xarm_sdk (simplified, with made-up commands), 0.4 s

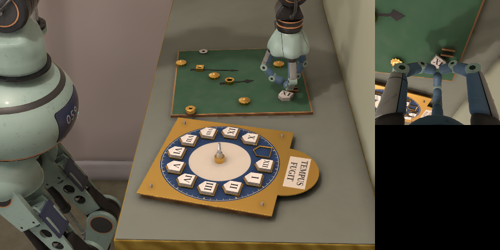R 602 68 44, -1 0 -100, 97 -25 -1, 8, tips 0 -12 132, 10 6 133, -11 6 133. Base. Camera 597 -1147 781, -16 80 -57, 99 16 -5
arm.set_servo_cartesian([602.5, 68.2, 44.4, -179.4, 0.0, 75.6])
arm.set_gripper_position(48)
arm.move_thumb(0.0, -11.9, 132.3)
arm.move_index(10.2, 6.1, 132.8)
arm.move_middle(-10.6, 5.8, 132.8)
base.move(0.0, 0.0, 0.0)

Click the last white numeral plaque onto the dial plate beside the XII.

arm.set_servo_cartesian([603.2, 66.8, 21.9, -179.4, 0.0, 75.6])
arm.set_gripper_position(50)
arm.move_thumb(0.0, -11.8, 132.6)
arm.move_index(10.4, 6.3, 132.9)
arm.move_middle(-10.8, 5.9, 133.2)
base.move(-0.1, 0.2, 0.0)
